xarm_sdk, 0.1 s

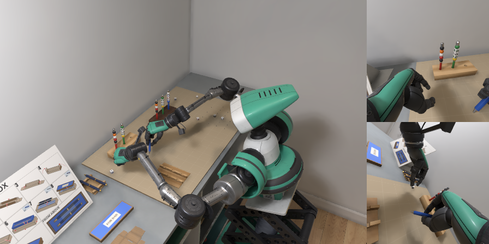R 578 184 98, 30 16 -94, 65 68 33, 0, tips 16 36 124, 16 55 126, 7 45 63, -10 43 56, -22 41 51. L 606 318 89, 11 -46 -88, -97 -25 1, 12, tips 15 -28 124, 15 -66 126, 6 -44 74, -10 -40 66, -21 -39 60. Base. Camera -165 1137 1092, 41 -70 -58, -86 -51 1
right.set_servo_cartesian([577.6, 183.8, 98.2, 160.6, 5.7, 134.2])
right.set_gripper_position(0)
right.move_thumb(16.5, 35.9, 124.2)
right.move_index(16.1, 55.1, 125.6)
right.move_middle(6.6, 45.0, 63.1)
right.move_ring(-9.7, 43.2, 56.2)
right.move_little(-21.9, 41.5, 51.3)
left.set_servo_cartesian([605.7, 318.4, 89.4, 179.5, -28.2, -75.1])
left.set_gripper_position(106)
left.move_thumb(15.5, -27.9, 124.3)
left.move_index(15.1, -65.8, 125.8)
left.move_middle(6.4, -43.9, 73.8)
left.move_ring(-9.8, -39.9, 65.9)
left.move_little(-21.0, -39.4, 59.6)
base.move(0.0, 0.0, 0.0)

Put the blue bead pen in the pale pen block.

right.set_servo_cartesian([601.6, 176.5, 103.1, 160.8, 13.5, 139.8])
right.move_thumb(18.2, 50.5, 119.4)
right.move_index(18.6, 41.3, 120.6)
right.move_middle(6.6, 45.0, 63.5)
right.move_ring(-9.9, 42.5, 56.5)
right.move_little(-21.5, 41.5, 51.3)
left.set_servo_cartesian([605.9, 318.4, 89.2, 179.5, -28.2, -75.1])
left.set_gripper_position(107)
left.move_thumb(15.6, -27.7, 124.3)
left.move_index(14.9, -65.9, 125.7)
left.move_middle(6.4, -44.0, 73.8)
left.move_ring(-9.8, -39.8, 65.8)
left.move_little(-20.8, -39.5, 59.7)
base.move(0.1, 0.2, 0.0)
